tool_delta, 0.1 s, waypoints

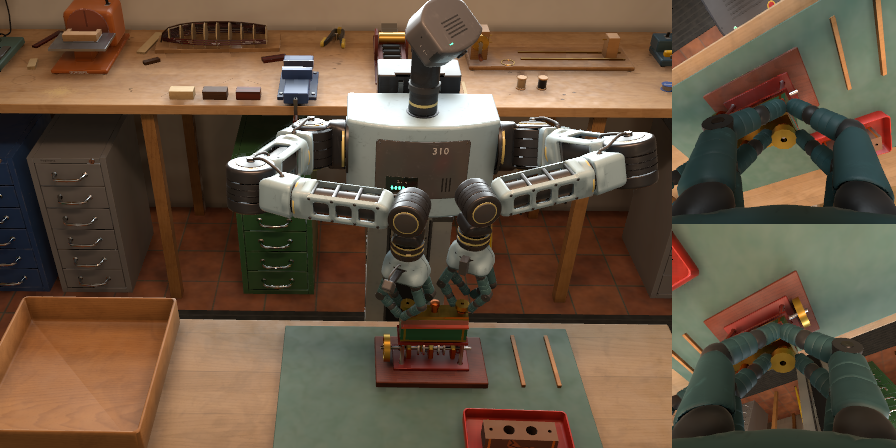R 126 988 1095, 0 100 0, -89 0 45, 0, tips 19 -9 127, 19 3 125, -19 17 131, -19 -19 131. L 247 988 1125, 0 100 0, 89 0 -46, 0, tips 19 10 128, 19 -6 126, -19 -18 131, -19 18 131. Base. Camera 2026, 0 59 81, 100 0 0

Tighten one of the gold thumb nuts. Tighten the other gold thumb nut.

R497511499500500570518t500490504i500515505m500497499r500505498 L496511500500500570514t500503501i500496502m500512496r500490496 B500501500
